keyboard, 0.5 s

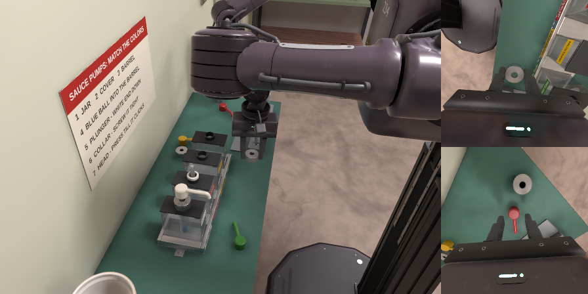R 11 640 1063, 0 100 -1, 83 1 55, 41. L 85 606 714, 0 100 0, -100 0 5, 36. Base. Camera 1434, 0 63 77, 100 0 0

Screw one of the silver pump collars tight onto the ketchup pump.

L> a67 r74 s52 q9 x6
